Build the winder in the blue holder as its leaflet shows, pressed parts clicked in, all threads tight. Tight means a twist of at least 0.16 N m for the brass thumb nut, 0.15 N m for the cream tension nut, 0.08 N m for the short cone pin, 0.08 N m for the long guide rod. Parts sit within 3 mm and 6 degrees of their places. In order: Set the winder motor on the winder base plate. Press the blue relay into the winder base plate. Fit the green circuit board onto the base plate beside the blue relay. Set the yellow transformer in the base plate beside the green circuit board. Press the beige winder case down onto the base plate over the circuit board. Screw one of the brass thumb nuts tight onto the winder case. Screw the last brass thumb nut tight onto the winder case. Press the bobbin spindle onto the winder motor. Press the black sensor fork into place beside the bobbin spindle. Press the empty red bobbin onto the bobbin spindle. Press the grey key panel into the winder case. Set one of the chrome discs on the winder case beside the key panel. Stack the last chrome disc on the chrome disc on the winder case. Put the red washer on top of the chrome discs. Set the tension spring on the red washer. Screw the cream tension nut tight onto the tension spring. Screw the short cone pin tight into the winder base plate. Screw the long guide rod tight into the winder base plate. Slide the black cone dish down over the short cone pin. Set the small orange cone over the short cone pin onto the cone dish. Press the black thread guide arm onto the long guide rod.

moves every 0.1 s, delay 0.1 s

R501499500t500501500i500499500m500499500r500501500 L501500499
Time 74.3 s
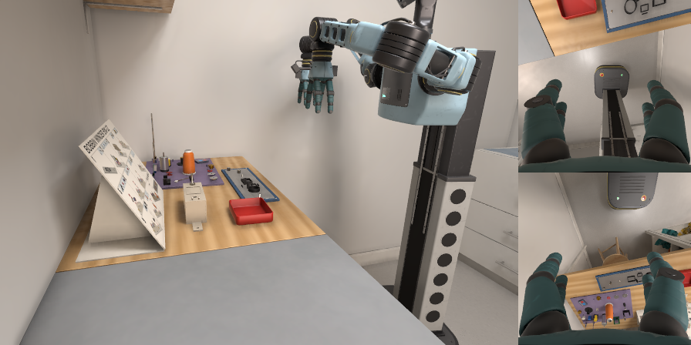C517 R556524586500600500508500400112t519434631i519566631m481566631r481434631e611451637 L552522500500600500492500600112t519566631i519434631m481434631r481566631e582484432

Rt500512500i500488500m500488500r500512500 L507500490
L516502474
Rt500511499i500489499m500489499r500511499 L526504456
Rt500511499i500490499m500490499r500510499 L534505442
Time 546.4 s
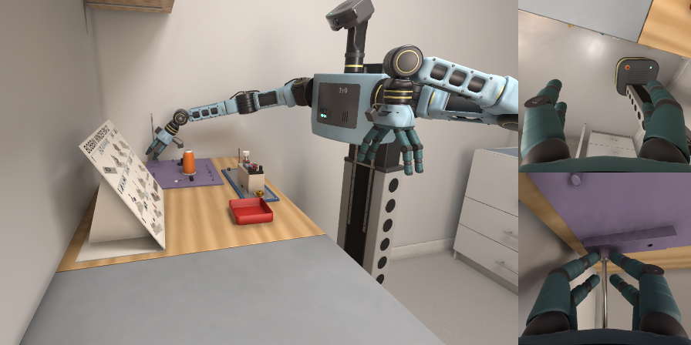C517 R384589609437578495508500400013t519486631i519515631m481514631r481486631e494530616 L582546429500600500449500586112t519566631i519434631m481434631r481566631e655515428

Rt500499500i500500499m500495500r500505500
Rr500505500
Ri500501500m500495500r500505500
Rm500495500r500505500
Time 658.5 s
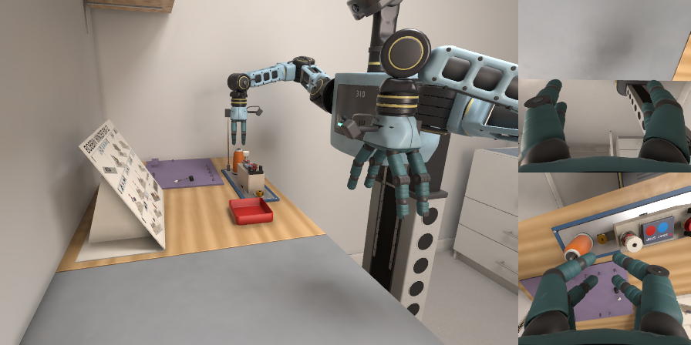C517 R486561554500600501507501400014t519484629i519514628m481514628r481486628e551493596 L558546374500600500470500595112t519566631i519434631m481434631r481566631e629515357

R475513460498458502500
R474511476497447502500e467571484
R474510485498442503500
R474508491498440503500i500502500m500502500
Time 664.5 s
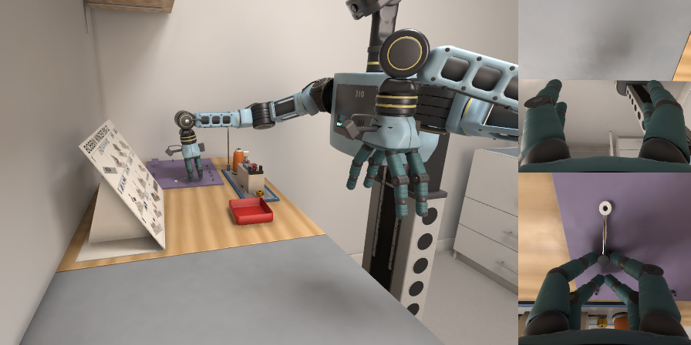C517 R446594545513599505467500594013t519485631i519514631m481506631r481493631e511538567 L558546374500600500470500595112t519566631i519434631m481434631r481566631e629514357

hold
hold
R501489501500503500500
R501478501499509501500
R501463501499523502500
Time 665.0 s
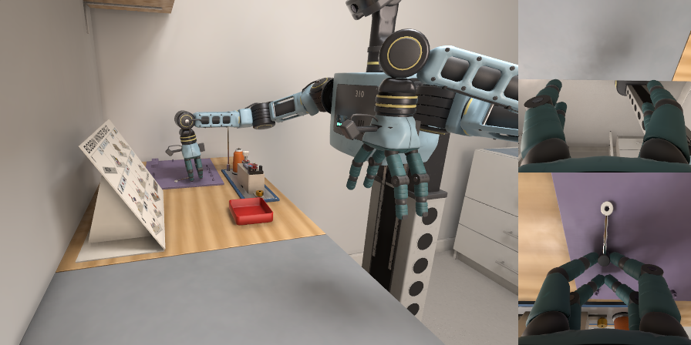C517 R446594545514599505468500595012t519486631i519514631m481506630r481493631e511538568 L558546374500600500470500595112t519566631i519434631m481434631r481566631e629515357

R502455500499538502500
R502451501500550502500
R502452502500555502500
R503455503501557503500
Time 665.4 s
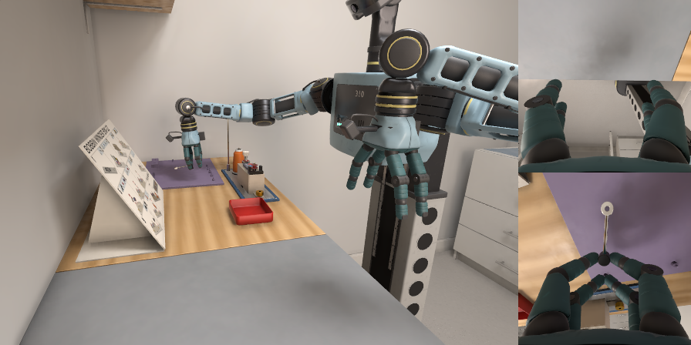C517 R446581545512599500502500600012t519486631i519514631m481506630r481493631e511534570 L558546374500600500470500595112t519566631i519434631m481434631r481566631e629514357

R504458505501558503500e504485513
R506460507501558503500e506482516
R507462510502559502500e507483515
R509465512502559501500e509482516
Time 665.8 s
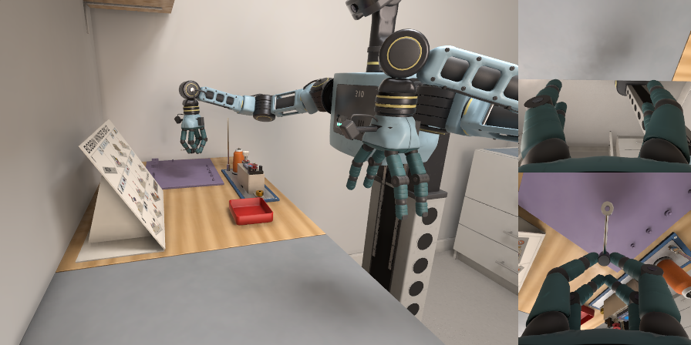C517 R446567546506600495562500578012t519486631i519514631m481506630r481493631e513530575 L558547374500600500470500595112t519566631i519434631m481434631r481566631e629515357

R510467514502558501500e509483515
R511469516502558501500
R512470518503558500500
R513473519503558499500e508486511
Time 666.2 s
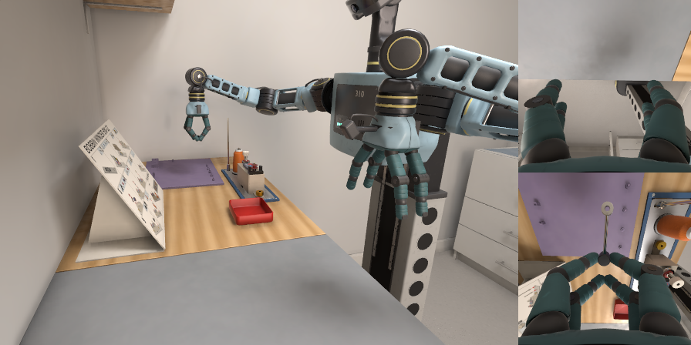C517 R449555551500600495597501523012t519486631i519514631m481506630r481493631e517524580 L558546374500600500470500595112t519566631i519434631m481434631r481566631e629514357

R514475521503558499500e509487511
R515477522503558498500e510487511
R516478524503559498500
R516479526502559497500e511487511
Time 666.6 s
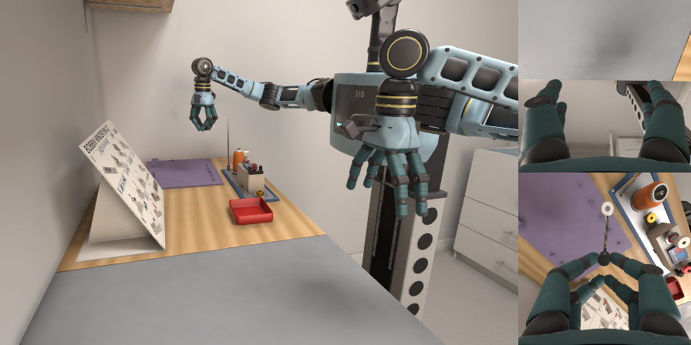C517 R454547557499600499591500459012t519486631i519514631m481506630r481493631e520520584 L558546374500600500470500595112t519566631i519434631m481434631r481566631e629515357

R517479527502558497500e512484512
R518480528502558497500
R519480529501557497500
R518482528501553497500
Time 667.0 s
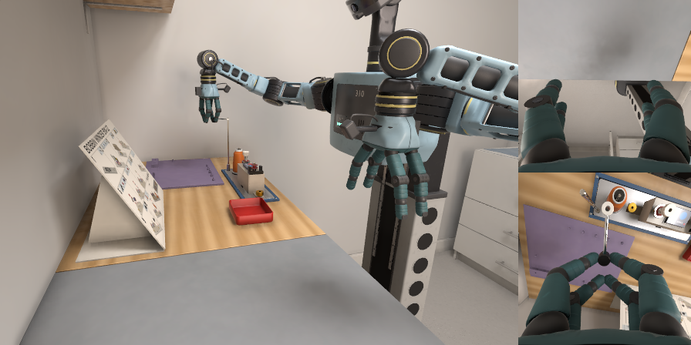C517 R459540566502600501546500411012t519486631i519514631m481506630r481493631e525515588 L558546374500600500470500595112t519566631i519434631m481434631r481566631e629514357

R517484527500548497500
R516487525500542497500
R515491523499536497500e514490508
R514494521499530498500
